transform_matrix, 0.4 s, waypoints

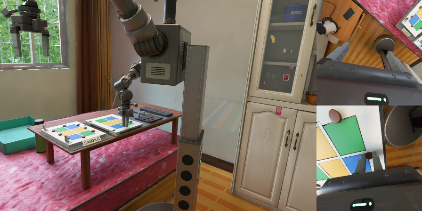R 376 -194 829, 0 0 -100, -93 37 0, 20. L 420 507 1311, 0 0 -100, 0 -100 0, 110. Base. Camera -243 1154 1337, 27 -93 -24, -96 -29 5
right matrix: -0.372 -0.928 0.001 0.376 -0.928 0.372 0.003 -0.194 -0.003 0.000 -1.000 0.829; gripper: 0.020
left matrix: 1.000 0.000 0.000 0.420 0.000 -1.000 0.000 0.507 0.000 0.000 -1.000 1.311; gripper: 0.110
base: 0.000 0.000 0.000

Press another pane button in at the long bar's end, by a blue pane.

right matrix: -0.370 -0.929 0.004 0.377 -0.929 0.370 0.006 -0.193 -0.007 -0.002 -1.000 0.819; gripper: 0.000
base: 0.000 0.000 0.001
